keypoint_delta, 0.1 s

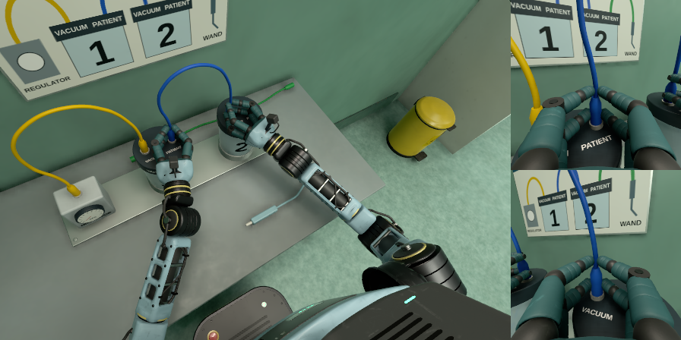R 16 610 505, -79 -12 61, 61 3 79, 2, tips 18 -9 132, 19 9 131, -19 14 130, -19 -12 131. L -128 612 413, -21 -10 97, 97 5 22, 2, tips 18 9 131, 19 -9 131, -19 -13 130, -19 13 130. Base. Camera 831, 12 88 47, 99 -13 0

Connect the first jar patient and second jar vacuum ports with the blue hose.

R500503500502507504496507497t500545459i500449438m500450444r500551440 L500503499495506500504506502t500457462i500551437m500551442r500451444 B500500500
